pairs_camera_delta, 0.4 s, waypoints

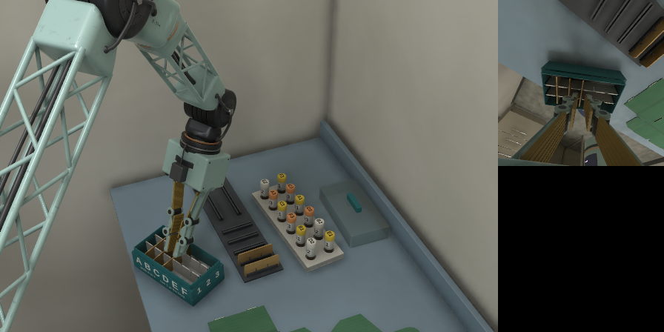R -165 178 1487, -25 91 33, 76 39 -52, 16. Base. Camera 1165, -3 -78 -63

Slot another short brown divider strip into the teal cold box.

position x=+155 y=-25 z=+12 rotation rx=+0.6 ry=+17.6 rz=+14.0 | base forward=+0 left=+0 turn_left=+0.0
